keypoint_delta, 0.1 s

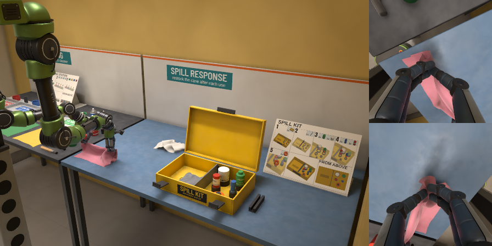R -423 836 1670, 2 100 3, -7 3 -100, 0, tips 0 -13 145, 12 1 145, -12 3 147. L -610 836 1791, 2 100 3, 88 -3 47, 0, tips 0 5 144, 12 0 145, -12 -6 147. Base. Camera 1736, 0 38 93, 100 1 0

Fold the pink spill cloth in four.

R515522524498500498497499489t500522489i500486493m500482490 L515522524501500496494499491t500481489i500512493m500518491 B500500500
